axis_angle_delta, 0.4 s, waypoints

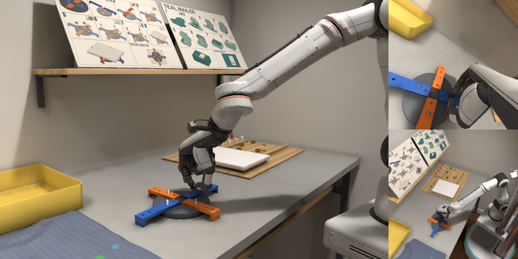R 436 421 36, 0 -1 -100, 100 0 0, 3, tips 25 48 155, 26 82 156, 9 62 96, -14 59 85, -30 57 78. Base. Camera -263 913 358, 81 -56 -18, -57 -82 0

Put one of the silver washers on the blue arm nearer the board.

position: 0.0 0.0 -0.9; gripper: 0.0; thumb: 0.1 0.3 -0.1; index: 0.1 -0.3 -0.1; middle: 0.0 0.0 0.0; ring: 0.0 0.0 0.0; little: 0.1 0.0 0.0
base: 0.0 0.0 0.0
